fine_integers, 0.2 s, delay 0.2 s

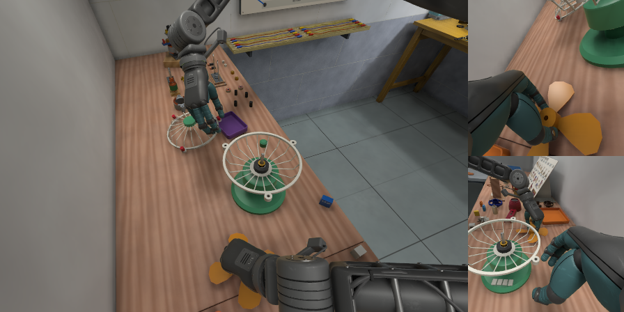R 464 -133 183, -34 22 -91, 54 84 0, 47, tips 15 16 124, 24 78 126, 6 78 125, -10 40 66. L 512 182 24, 0 -1 -100, -57 82 0, 18, tips 15 -24 124, 15 -68 126, 6 -45 63, -10 -43 56. Base. Camera 568 296 560, -21 -61 -76, -94 34 -1
46395,-13342,18337,-7680,-26248,-1624,4717,1506,1593,12438,2386,7829,12569,649,7791,12547,-994,4046,6572,51177,18152,2403,9388,-29935,61,1799,1515,-2354,12428,1538,-6815,12561,644,-4490,6256,-1009,-4286,5560,0,0,0

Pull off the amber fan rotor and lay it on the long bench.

44834,-10815,18692,-11654,-25679,-1863,4706,1508,1607,12438,2382,7873,12564,600,7842,12544,-992,4046,6582,51138,18155,2364,9386,-29928,48,2130,1525,-2011,12440,1541,-7157,12579,646,-4497,6254,-1007,-4290,5552,-14,0,0
